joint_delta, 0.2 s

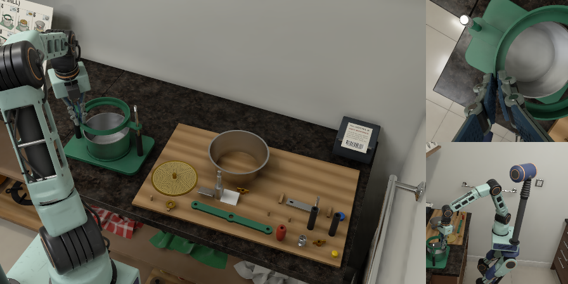R joints -56 27 -28 99 15 52 -24, 466 287 980, 9 5 -99, 72 -70 4, 5. Torso joints 334. Base. Camera -432 -477 2013, 66 25 -71, 38 -92 2

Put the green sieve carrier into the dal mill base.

R498501501506498492502495 B500500500
